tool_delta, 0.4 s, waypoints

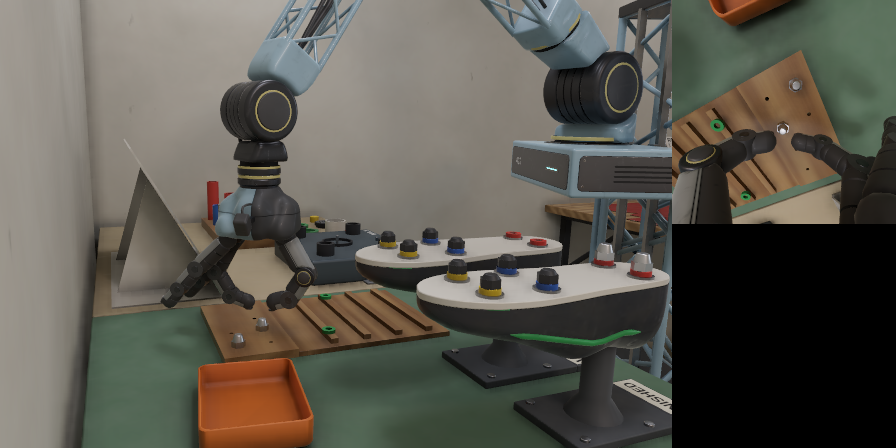R -105 268 795, 0 100 0, -99 0 16, 17, tips 0 -22 158, 30 125 157, 0 19 161, -30 121 160. Camera 316, 0 18 98, 100 -1 0

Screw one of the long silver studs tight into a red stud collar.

R501500527500500500501t500500500i500500500m500500500r500504496
